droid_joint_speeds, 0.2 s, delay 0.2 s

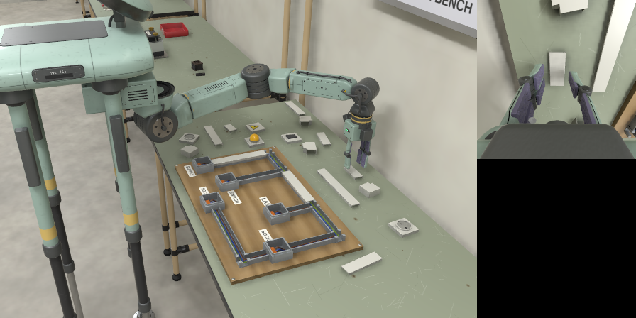R joints -14 101 90 65 -100 -95 36, 829 -204 47, 0 0 -100, -100 -5 0, 42. Torso joints 611. Base. Camera 50 -1383 876, 26 81 -52, 95 -31 0

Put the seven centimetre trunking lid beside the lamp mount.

[-0.02, -0.10, 0.02, 0.08, 0.07, 0.07, -0.02, 0.65, 0.000, 0.000, 0.000, 0.00]
